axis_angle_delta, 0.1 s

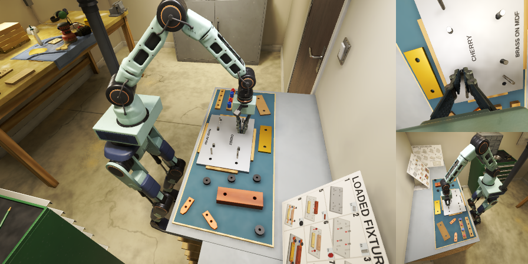R 517 122 50, 0 0 -100, -100 0 0, 10. Base. Camera 549 -608 786, -23 66 -72, 96 25 -8

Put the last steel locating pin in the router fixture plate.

position: 0.0 0.0 0.0; gripper: 2.4
base: 0.0 0.0 0.0
